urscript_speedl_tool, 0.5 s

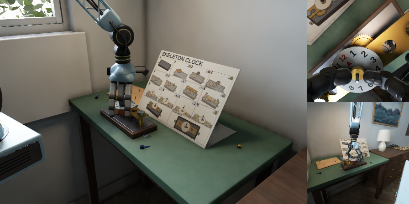R -118 407 917, 0 100 0, -11 0 -99, 17, tips 0 -22 156, 30 94 176, 0 19 158, -30 94 176. Base. Camera 494, 0 40 92, 100 0 0

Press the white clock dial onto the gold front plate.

speedl(in_tool([0.000, -0.001, -0.032, 0.00, 0.00, 0.00]), a=5)
rq_move(254)
set_thumb([0.000, 0.000, 0.000])
set_index([0.000, 0.000, 0.000])
set_middle([0.000, 0.000, 0.000])
set_ring([0.000, 0.000, 0.000])
set_base([0.000, 0.000, 0.000])
